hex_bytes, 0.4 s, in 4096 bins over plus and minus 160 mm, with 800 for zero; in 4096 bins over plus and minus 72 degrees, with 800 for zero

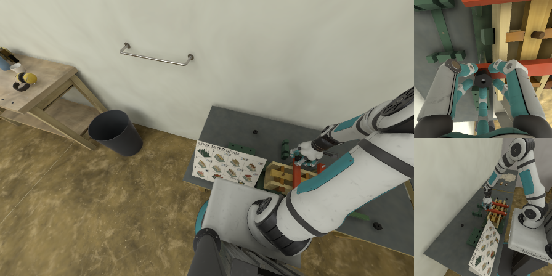R 520 741 300, -1 100 -1, -97 -1 -24, 44, tips 0 -30 146, 29 -9 146, 18 24 146, -17 24 147, -28 -9 147. Base. Camera 950, 0 86 50, 100 0 0

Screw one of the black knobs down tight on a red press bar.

80C7FF7FE7FF80568EE198008247F97B68237F37CE7B57F38357BC7ED85E8237ED800800800
